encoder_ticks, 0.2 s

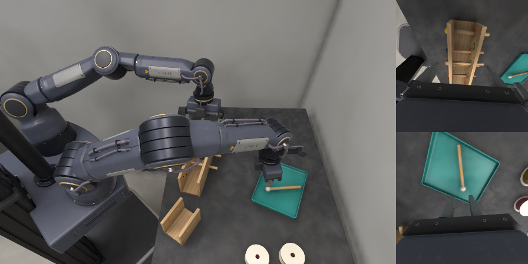R joints 53 38 26 74 -39 59 26, 467 -558 81, 7 -7 -100, -70 -72 0, 32. L joints -38 86 37 27 141 -87 83, 468 -280 120, -14 -14 -98, 45 -89 6, 108. Torso joints 500. Camera 33 -700 794, 45 48 -75, 69 -72 -4
2648,2480,2338,2890,1602,2715,2349,32,1615,3025,2468,2359,3648,1062,2991,108,500

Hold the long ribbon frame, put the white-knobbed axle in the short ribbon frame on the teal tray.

2648,2481,2338,2890,1602,2715,2350,32,1647,2962,2473,2439,3633,1063,2941,73,500
